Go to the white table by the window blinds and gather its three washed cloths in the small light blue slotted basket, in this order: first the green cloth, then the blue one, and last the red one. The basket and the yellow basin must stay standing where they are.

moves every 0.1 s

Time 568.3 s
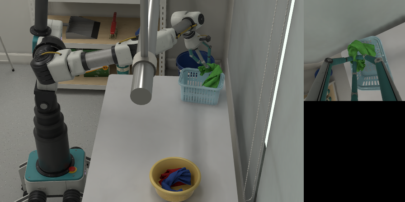C537 R570829749546588512424546453004t500491699i511503699m496503697e491752664

R498555501506517501500e506524510
R498555501504511501500e505525508
R499553500502506500500
R498551501
R499544501
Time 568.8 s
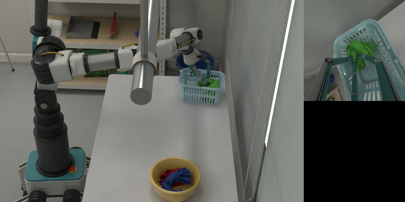C537 R570848749547588510419547466004t500492699i511503699m496504697e493761667

R498535500
R499521501
hold
R499503501
hold
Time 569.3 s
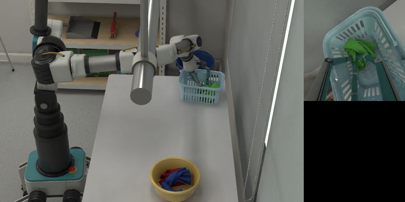C537 R570858749547588510419547466004t500492699i511503699m496504697e494766668

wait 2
Rt500525488i466484482m527483485
Rt500507495i485495493m508494495
Rt500485499i508508499m485507501
Rt500478501i516513500m477512502
Rt500476502i518514501m476514503
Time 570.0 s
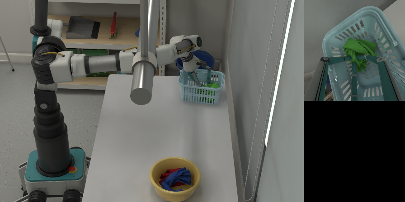C537 R570858749547588510419547466026t500479698i517509698m484509698e494766668

Rt500488501i512508501m486508501
Rt500497500i503502500m497502500
Rt500501500i498499500m502499500
Rt500506499i492495499m508495499
Rt500511497i486492496m514492496
